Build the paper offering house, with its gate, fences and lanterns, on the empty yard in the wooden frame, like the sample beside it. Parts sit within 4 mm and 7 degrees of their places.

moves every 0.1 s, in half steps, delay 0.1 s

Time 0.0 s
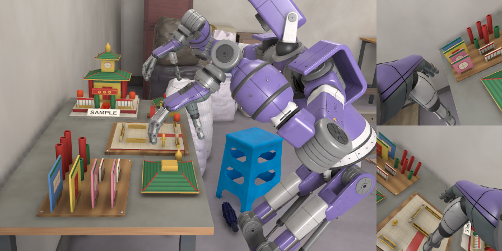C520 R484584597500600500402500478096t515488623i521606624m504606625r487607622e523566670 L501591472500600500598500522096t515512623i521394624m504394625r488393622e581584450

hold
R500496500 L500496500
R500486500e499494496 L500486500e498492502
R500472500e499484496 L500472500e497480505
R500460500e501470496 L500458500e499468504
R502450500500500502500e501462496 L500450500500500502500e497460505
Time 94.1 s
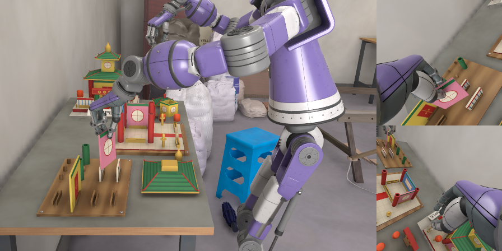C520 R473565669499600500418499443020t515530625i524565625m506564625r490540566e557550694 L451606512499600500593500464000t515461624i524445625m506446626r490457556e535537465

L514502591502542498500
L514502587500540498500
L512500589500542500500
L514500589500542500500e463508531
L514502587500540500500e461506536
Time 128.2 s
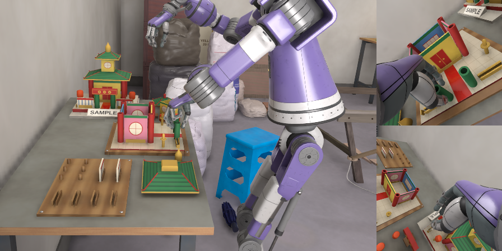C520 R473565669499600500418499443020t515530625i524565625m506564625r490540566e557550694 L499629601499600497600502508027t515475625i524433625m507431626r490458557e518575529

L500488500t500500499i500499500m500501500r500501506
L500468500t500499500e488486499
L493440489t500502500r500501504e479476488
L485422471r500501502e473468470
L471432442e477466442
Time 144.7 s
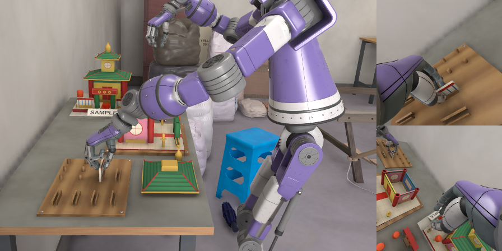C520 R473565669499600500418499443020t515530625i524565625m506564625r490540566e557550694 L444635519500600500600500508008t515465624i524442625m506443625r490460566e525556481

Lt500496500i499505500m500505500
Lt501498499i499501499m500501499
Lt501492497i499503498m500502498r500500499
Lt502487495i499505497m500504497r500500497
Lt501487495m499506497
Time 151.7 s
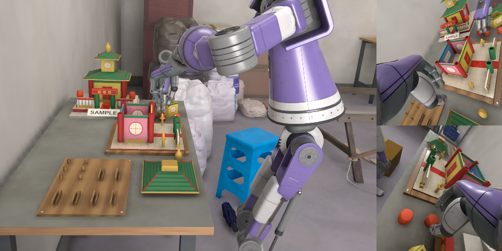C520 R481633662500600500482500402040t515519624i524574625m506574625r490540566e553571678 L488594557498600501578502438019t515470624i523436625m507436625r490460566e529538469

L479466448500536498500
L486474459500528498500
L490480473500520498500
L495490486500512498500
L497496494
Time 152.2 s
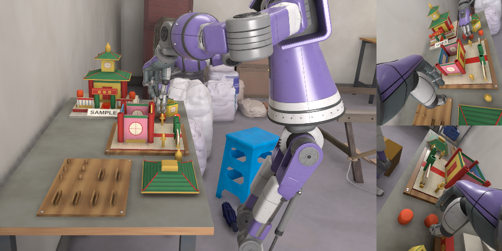C520 R481633662500600500482500402040t515519624i524574625m506574625r490540566e553571678 L483585545500600501558501418019t515470624i523436625m507436625r490460566e536529463

hold
hold
R500516500t500504500i500498500m500497500
R500532500t500506500i500496500m500495500
R500538498t500506500
R500530500t500505500i500496500m500495500
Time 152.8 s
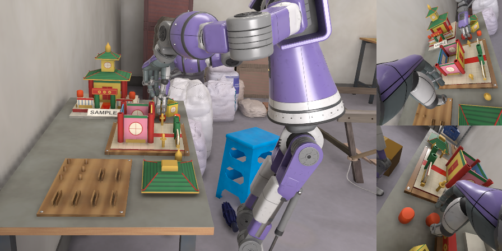C520 R481635662500600500482500402037t515521624i524573625m506573625r490540566e552572677 L483585545500600501557500418019t515470624i523436625m507436625r490460566e537529462

R500522500t500505500i500496500m500495500
R500514500t500504500i500496500m500495500
Rt500505500i500496500m500495500
Rt500499500i500496500m500501500
Rt500502499i500501500m500499499
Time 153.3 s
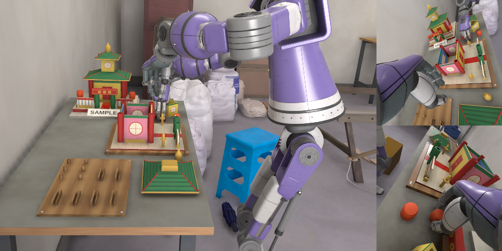C520 R481641662500600500482500402023t515528625i524566625m506566626r490540566e551573675 L483585545500600500557500418019t515470624i523436625m507436625r490460566e537529462

Rt501507498i500499500m500497499r500500499
Rt501509498r500500497
Rt500506499
R500498500i499497499m500496499r500500497
R500482500t500505499r500500497
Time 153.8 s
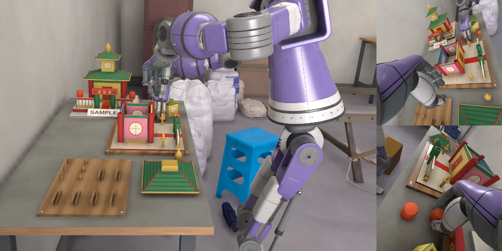C520 R481641662500600500482500402022t515529624i524567626m506566626r490540563e551573675 L483585545500600501557500418019t515470624i523436625m507436625r490460566e537529462

R500462500
R501434494t500506498r500501498
R501412484r500501498
R503408462
R505420437t500507498m500496498r500501498
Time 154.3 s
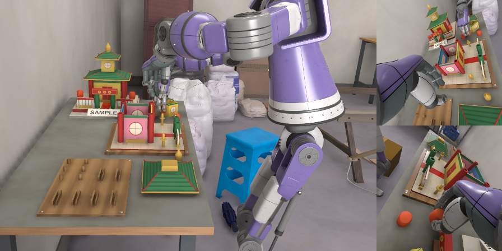C520 R481629660500600500482500402022t515529624i523566625m506566626r490541560e554570679 L483585545500600501557500418019t515470624i523436625m507436625r490460566e537529462

R507446415i500497499m500495498
R506466403t500508499r500501498
R507480393r500501498
R506486391
R508490391
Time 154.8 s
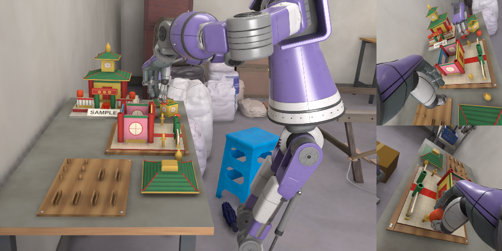C520 R483616642500600501482501402022t515529624i524566625m506565625r490542557e555572679 L483585545500600500557500418019t515470624i523436625m507436625r490460566e537529462

R507488393
R507488393
R506488391
R508490391
R509490393
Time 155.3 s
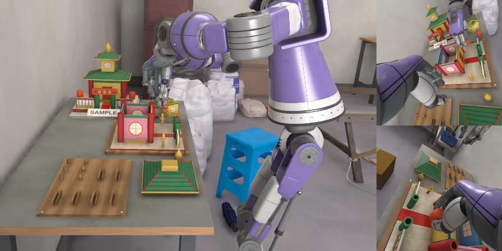C520 R484613614500600500482500402021t515529625i524566625m506565625r490543556e550577669 L483585545500600500557500418019t515470624i523436625m507436625r490460566e537529462

R509490393
R509496393
R506520405
R505548425
R504556453
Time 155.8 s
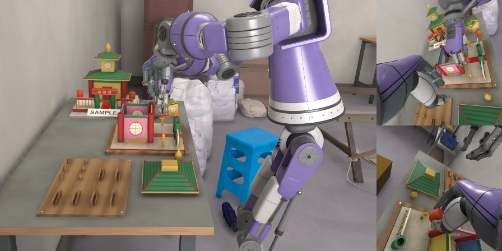C520 R486611587500600500482500402021t515529625i524566625m506565625r490543556e543582654 L483585545500600500557500418019t515470624i523436625m507436625r490460566e537529462

R502546480
R500528496
hold
hold
hold
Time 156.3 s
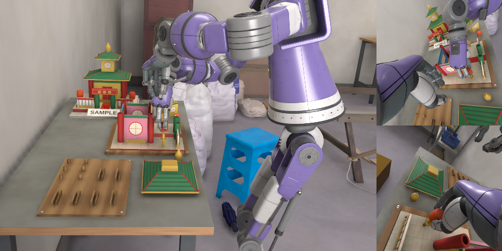C520 R487622578500600500482500402021t515529625i524566625m506565625r490543556e544584649 L483585545500600500557500418019t515470624i523436625m507436625r490460566e537529462

R500504502499500506500
R502508502499500510500
R502512502499500508500
R500516500
R498522500
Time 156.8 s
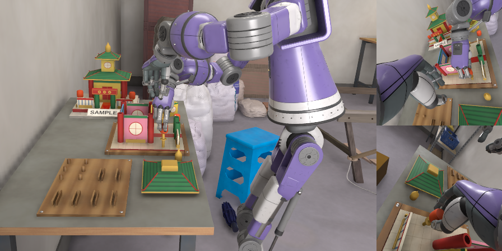C520 R487623579495600499482498402021t515529625i524566625m506565625r490543556e546585650 L483585545500600501557500418019t515470624i523436625m507436625r490460566e537529462

R500524500
R500522500
R500520500
R500512500
hold
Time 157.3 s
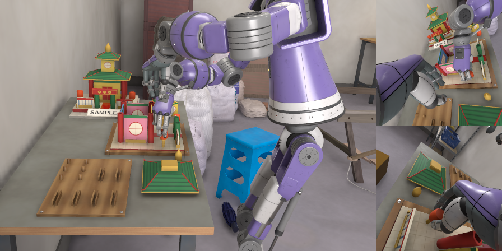C520 R487629579495600499482498402021t515529625i524566625m506565625r490543556e547586649 L483585545500600500557500418019t515470624i523436625m507436625r490460566e537529462

hold
R500498500t500506499m500496499
Rt500502500i500499500m500499500
Rt500499500i500501500m500501500
Rt500499500i500502500m500502500
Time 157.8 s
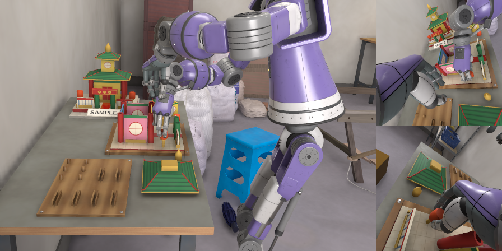C520 R487629579495600499482498402021t515529625i524566625m506565625r490543556e547586649 L483585545500600501557500418019t515470624i523436625m507436625r490460566e537529462

Rt500498500i500502500m500502500
Rt500497500i500503500m500503500
Rt500493500i500506500m500505500r500499501
Rt500491500i500508501m500507500r500499505
Ri500505501r500498506
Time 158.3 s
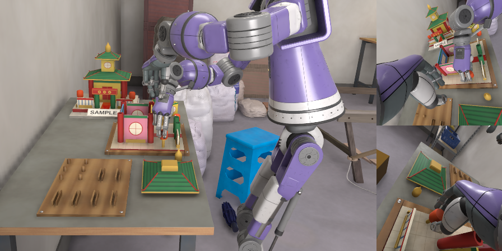C520 R487629579495600499482498402030t515525625i524570625m506570625r490542556e547586649 L483585545500600501557500418019t515470624i523436625m507436625r490460566e537529462

R500490500t500498500i500501500m500502500r500498506
R500472500r500499505
R500446504
R501418512500504500500r500500502
R503418536500512500500r500500501
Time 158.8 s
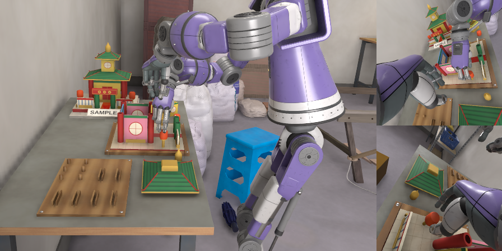C520 R487621579495600499482498402039t515520625i524574625m506574625r490540565e546585650 L483585545500600501557500418019t515470624i523436625m507436625r490460566e537529462

R508454574500526498500t500499500r500500501
R513490605500536496500
R514514617500540498500
R514522617500540498500
R514524615500540498500
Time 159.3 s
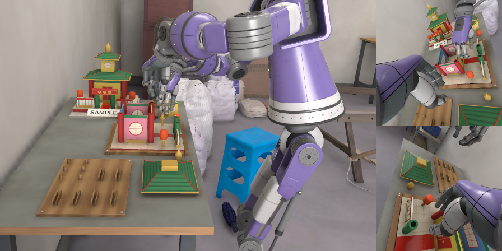C520 R489614598496600500460498408040t515519625i524574625m506574625r490540566e555583665 L483585545500600501557500418019t515470624i523436625m507436625r490460566e537529462

R512522613500540498500e579486551
R512524613500540498500
R512524613500540498500
R514524615500540498500
R514524615500540498500
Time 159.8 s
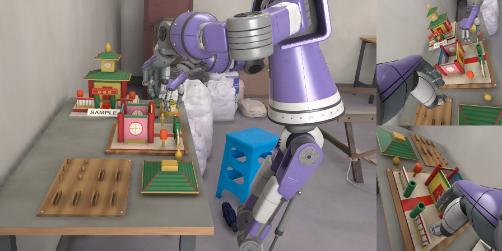C520 R493620627498600500430498429040t515519625i524574625m506574625r490540566e575578678 L483585545500600501557500418019t515470624i523436625m507436625r490460566e537529462

R514524615500540498500
R512524613500540498500
R512530613500540498500e545486510
R510536593500532498500
R507544558502520498500
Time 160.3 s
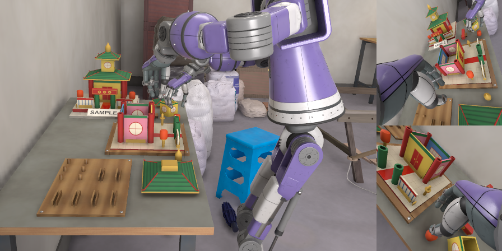C520 R496626657499600499410499457040t515519625i524574625m506574625r490540566e589572685 L483585545500600501557500418019t515470624i523436625m507436625r490460566e537529462

R502538524502510500500
hold
R500506500
hold
hold
R500516500t500507500i500495500m500495500
